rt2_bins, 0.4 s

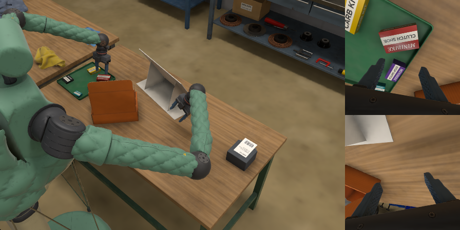R 777 -172 894, -29 42 -86, -19 -91 -38, 80. L 761 460 880, -21 -4 -98, 17 -98 0, 66. Base. Camera -254 -1037 2251, 53 46 -71, 66 -75 1

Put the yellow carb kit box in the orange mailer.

0 128 128 128 128 128 128 70 146 198 119 128 127 78 93 128 128 128
